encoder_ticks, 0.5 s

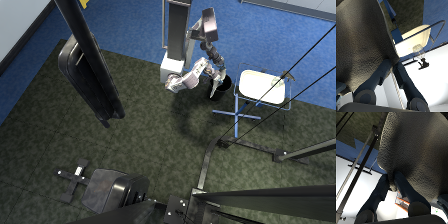R joints 153 20 70 127 66 -5 -30, 381 -79 293, 71 7 -70, -53 71 -47, 4. L joints 153 16 71 124 66 -6 -29, 381 60 294, 71 -6 -70, 52 71 47, 4. Torso joints 151. Base. Camera 176 -968 1526, -8 39 -92, 96 27 3
3794,2281,2844,3490,2794,1995,1705,4,3790,2231,2856,3455,2798,1984,1724,4,151,0,0,2048

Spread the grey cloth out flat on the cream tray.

3794,2281,2844,3488,2794,1995,1703,6,3789,2231,2855,3455,2798,1984,1723,6,151,75,39,2046
